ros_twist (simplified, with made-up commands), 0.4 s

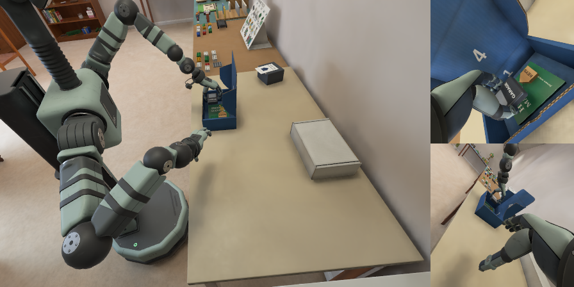R 402 -234 922, 20 29 -94, 55 76 35, 81, tips 13 -11 103, 18 89 104, 3 89 105, -10 90 102. L 557 102 871, 1 0 -100, -95 30 -1, 44, tips 13 -9 105, 18 -66 105, 4 -66 105, -11 -66 102. Base. Camera 336 -746 1462, 16 67 -72, 94 -32 -9

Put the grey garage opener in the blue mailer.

right_twist: {linear: {x: 0.001, y: 0.000, z: 0.000}, angular: {x: 0.00, y: 0.00, z: 0.00}}
right_gripper: {position: 0.081}
right_thumb: {thumb_x: 0.000, thumb_y: 0.000, thumb_z: 0.000}
right_index: {index_x: 0.000, index_y: 0.000, index_z: 0.000}
right_middle: {middle_x: 0.000, middle_y: 0.000, middle_z: 0.000}
right_ring: {ring_x: 0.000, ring_y: 0.000, ring_z: 0.000}
left_twist: {linear: {x: 0.003, y: 0.001, z: -0.129}, angular: {x: 0.00, y: 0.00, z: 0.00}}
left_gripper: {position: 0.030}
left_thumb: {thumb_x: 0.000, thumb_y: 0.000, thumb_z: 0.000}
left_index: {index_x: 0.000, index_y: 0.000, index_z: 0.000}
left_middle: {middle_x: 0.000, middle_y: 0.000, middle_z: 0.000}
left_ring: {ring_x: 0.000, ring_y: 0.000, ring_z: 0.000}
cmd_vel: {linear: {x: 0.000, y: 0.000}, angular: {z: 0.000}}
